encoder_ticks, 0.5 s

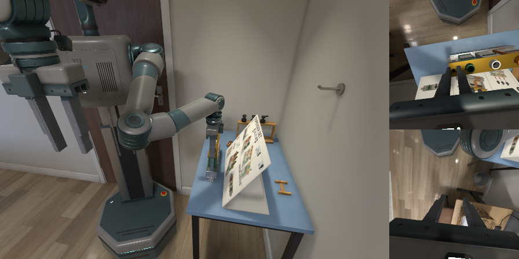R joints 110 5 -96 76 -70 90 -90, 623 65 1218, 0 1 -100, 33 94 1, 52. L joints 68 -13 100 134 -64 -94 -54, 315 476 911, 0 1 -100, -92 38 1, 17. Torso joints 806. Base. Camera 992 262 1431, -86 16 -48, 19 98 -1
3298,2104,955,2918,1253,3074,1020,52,2824,1894,3182,3576,1318,978,1431,17,806,0,0,2048

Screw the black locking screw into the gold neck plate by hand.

3298,2104,955,2918,1253,3074,1020,52,2939,1920,3288,3574,1289,1109,2181,17,806,0,0,2048
